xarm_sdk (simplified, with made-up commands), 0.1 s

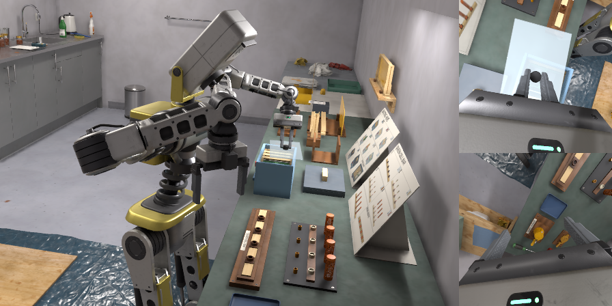R 330 -300 328, 0 0 -100, 49 87 0, 110. L 185 496 202, 21 -46 -86, -91 -41 0, 21. Base. Camera 832 -1228 810, -43 84 -34, 88 48 6
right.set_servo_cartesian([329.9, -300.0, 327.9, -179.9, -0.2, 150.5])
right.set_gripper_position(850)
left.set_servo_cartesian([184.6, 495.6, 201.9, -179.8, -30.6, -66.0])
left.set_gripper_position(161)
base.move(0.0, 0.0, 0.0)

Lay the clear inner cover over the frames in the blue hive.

right.set_servo_cartesian([329.8, -299.9, 327.9, -179.9, -0.2, 150.5])
left.set_servo_cartesian([153.6, 526.9, 196.0, -179.8, -29.9, -70.0])
left.set_gripper_position(2)
